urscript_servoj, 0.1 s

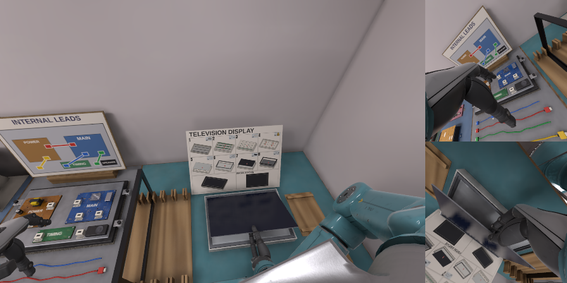R joints 31 38 -119 111 -28 -93 -50, 247 -237 98, 96 -24 -10, -10 3 -99, 0, tips 16 40 125, 25 52 126, 6 53 125. L joints -10 43 4 127 32 -74 23, 375 347 246, 0 0 -100, -100 0 0, 96, tips 15 12 123, 21 -106 124, 4 -106 125. Torso joints 510. Base. Head -20 45. Camera 97 -28 750, 67 -25 -70, -35 -94 0
servoj([0.5377, 0.6711, -2.0713, 1.9323, -0.4842, -1.6306, -0.8761]) # right
rq_move(255) # right
set_thumb([0.016, 0.040, 0.125]) # right
set_index([0.025, 0.052, 0.126]) # right
set_middle([0.006, 0.053, 0.125]) # right
servoj([-0.1737, 0.7565, 0.0736, 2.2195, 0.5603, -1.2951, 0.3970]) # left
rq_move(0) # left
set_thumb([0.015, 0.012, 0.123]) # left
set_index([0.021, -0.106, 0.124]) # left
set_middle([0.004, -0.106, 0.125]) # left
set_torso([0.510])
set_base([0.000, 0.000, 0.0000])
set_head([-0.3524, 0.7811])

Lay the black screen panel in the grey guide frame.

servoj([0.5227, 0.6730, -2.0656, 1.9373, -0.4318, -1.5852, -0.8781]) # right
set_thumb([0.017, 0.067, 0.111]) # right
set_index([0.020, 0.038, 0.120]) # right
set_middle([0.005, 0.044, 0.120]) # right
